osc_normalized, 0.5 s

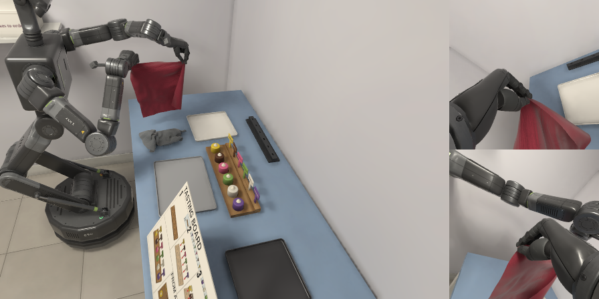R 374 -59 1152, 16 58 -80, 22 76 61, 0, tips 17 43 124, 24 49 125, 6 47 125, -10 43 56, -22 42 51. L 633 -27 1154, 23 8 -97, -91 -32 -25, 0, tips 14 -41 125, 24 -47 125, 6 -51 126, -11 -43 56, -22 -42 51. Base. Camera 427 -1374 1770, 24 72 -66, 96 -26 7

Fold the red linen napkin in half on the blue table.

[-0.004, 0.005, -0.001, 0.000, 0.000, 0.000, 1.00, 0.000, 0.000, 0.000, 0.000, 0.000, 0.000, 0.000, 0.000, 0.000, 0.000, 0.000, 0.000, 0.000, 0.000, 0.000, -0.001, -0.002, -0.020, 0.001, 0.002, 0.042, 1.00, 0.000, 0.000, 0.000, 0.000, 0.000, 0.000, 0.000, 0.000, 0.000, 0.000, 0.000, 0.000, 0.000, 0.000, 0.000, 0.000, 0.000, 0.000]
